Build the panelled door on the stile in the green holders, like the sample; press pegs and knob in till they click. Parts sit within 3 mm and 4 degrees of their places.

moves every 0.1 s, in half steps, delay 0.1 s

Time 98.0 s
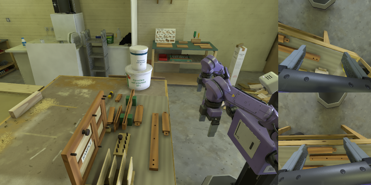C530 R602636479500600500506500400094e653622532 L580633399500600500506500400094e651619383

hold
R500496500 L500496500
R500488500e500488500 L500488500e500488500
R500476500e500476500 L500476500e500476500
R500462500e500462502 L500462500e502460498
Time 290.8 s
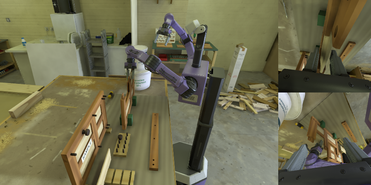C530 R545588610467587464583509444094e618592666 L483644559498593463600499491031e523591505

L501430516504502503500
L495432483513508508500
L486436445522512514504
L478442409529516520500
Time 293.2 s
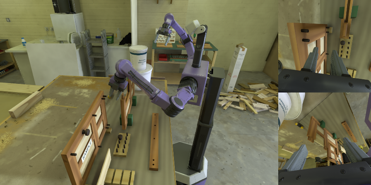C530 R545588610467587464583509444094e618592666 L462632460468594508591533473035e546625430

L488584386474486485500
L490588388472484485500
L492588389470484484500
L492590389470484484500
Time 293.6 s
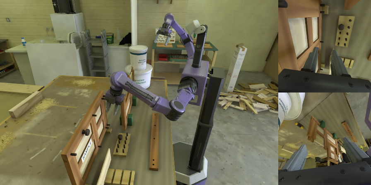C530 R545588610467587464583509444094e618592666 L460646441476597493595522477035e547629429

L494590391471484482500
L494588391470484484500
L494586391470486484500
L494578391474488487500
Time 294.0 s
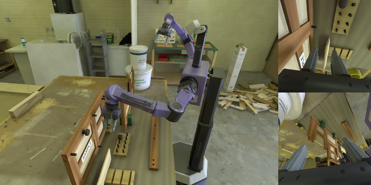C530 R545588610467587464583509444094e618592666 L459661422486596476598510483035e547631429

L493568395477490490500
L494548413485492493500
L493530436491494496500
L495512462
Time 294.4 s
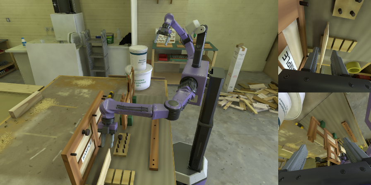C530 R545588610467587464583509444094e618592666 L458674405495593463599501488035e544629431

hold
hold
hold
hold
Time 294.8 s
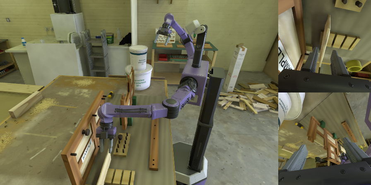C530 R545588610467587464583509444094e618592666 L457676400496592462599500490035e543628432

L499514494
L498532487
L498556479
L497570473
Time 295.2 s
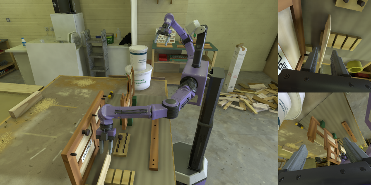C530 R545588610467587464583509444094e618592666 L457679399496592461599500489035e543628432

L495574471
L497568471500500502500
L498554477
L499540484
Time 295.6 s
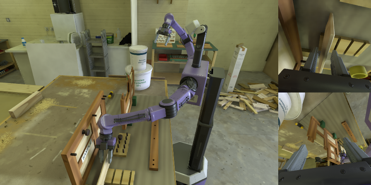C530 R545588610467587464583509444094e618592666 L457691394496592461599500490035e540629433

L498524489
hold
hold
L500500500500500500465
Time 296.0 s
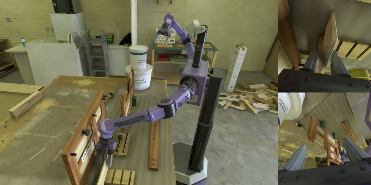C530 R545588610467587464583509444094e618592666 L456695392496592461599500490035e539630434

hold
hold
hold
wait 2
L500478500
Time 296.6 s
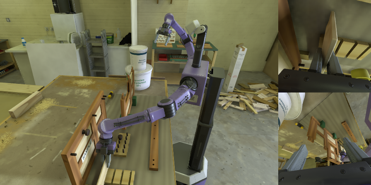C530 R545588610467587464583509444094e618592666 L456695392496592461599500490018e539630434

L500458502
L501436504
L504424511504500503500
L512418533515500507500
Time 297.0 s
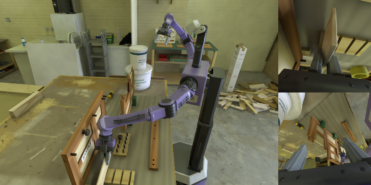C530 R545588610467587464583509444094e618592666 L456688392496592462599500490017e540629434

L519414562528498513500
L520418591536496517500
L518420611540496517500
L512422622538496515500
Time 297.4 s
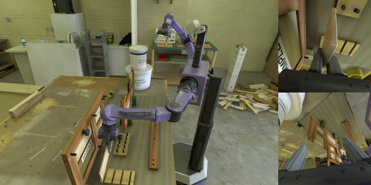C530 R545588610467587464583509444094e618592666 L459674403489596476599510492017e547632429

L505424627534496514500
L500426630528498511500
L497426630525498509500
L495426629519500506500
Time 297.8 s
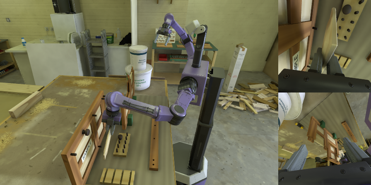C530 R545588610467587464583509444094e618592666 L460662424481598494598519496017e550635428

L495426627515500505500
L495428627511500504500
L495428625
L497428626
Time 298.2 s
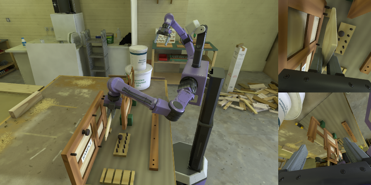C530 R545588610467587464583509444094e618592666 L459649445478598503598522498017e547629429

L500428624498502498500
L504428623495502495500
L506428621493502495500
L511428620489502494500
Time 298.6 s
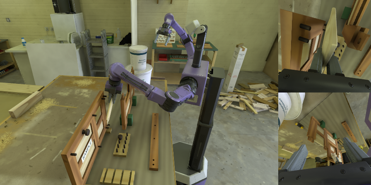C530 R545588610467587464583509444094e618592666 L459637466480598501598520498017e542618434

L515428619485502493500
L523428616481504492500
L530428613477504492500
L539430611473504491500e477418589
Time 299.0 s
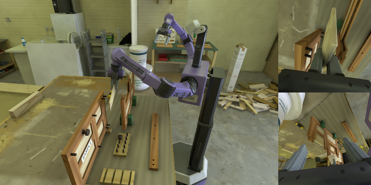C530 R545588610467587464583509444094e618592666 L461625486484598493599516494017e536604445

L547432608470502488500
L558436606468502488500
L565444599466502486500
L564466581468502488500
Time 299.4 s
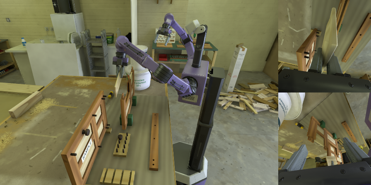C530 R545588610467587464583509444094e618592666 L469614504490596475599508491017e533589461

L556492559472500489500
L537518531e508478534
L518534511
L504530501
